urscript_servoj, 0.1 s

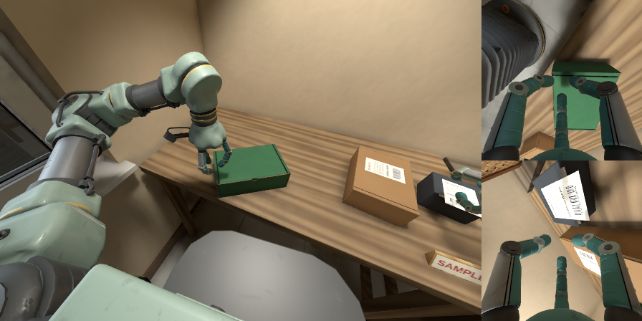R joints 88 87 -85 122 -149 70 98, 519 -480 151, 77 -15 -62, -13 91 -39, 40, tips 0 -28 147, 24 14 147, -24 14 147. L joints 93 45 -72 122 -128 134 88, 401 200 150, 0 0 -100, 52 86 0, 29, tips 0 22 147, 20 -11 147, -20 -11 147. Torso joints 257. Base. Camera 102 23 496, 68 20 -70, 29 -96 0
servoj([1.5384, 1.5160, -1.4798, 2.1347, -2.6078, 1.2176, 1.7182]) # right
rq_move(184) # right
set_thumb([0.000, -0.028, 0.147]) # right
set_index([0.024, 0.014, 0.147]) # right
set_middle([-0.024, 0.014, 0.147]) # right
servoj([1.6180, 0.7875, -1.2499, 2.1276, -2.2259, 2.3464, 1.5300]) # left
rq_move(203) # left
set_thumb([0.000, 0.022, 0.147]) # left
set_index([0.020, -0.011, 0.147]) # left
set_middle([-0.020, -0.011, 0.147]) # left
set_torso([0.257])
set_base([0.000, 0.000, 0.0000])

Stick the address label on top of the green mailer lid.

servoj([1.5382, 1.5137, -1.4799, 2.1334, -2.6092, 1.2198, 1.7182]) # right
rq_move(183) # right
set_thumb([0.000, -0.028, 0.146]) # right
set_index([0.024, 0.014, 0.146]) # right
set_middle([-0.025, 0.014, 0.147]) # right
servoj([1.6174, 0.7879, -1.2502, 2.1264, -2.2263, 2.3454, 1.5290]) # left
rq_move(202) # left
set_thumb([0.000, 0.022, 0.146]) # left
set_index([0.020, -0.012, 0.147]) # left
set_middle([-0.019, -0.011, 0.146]) # left
set_base([-0.006, 0.014, -0.0800])
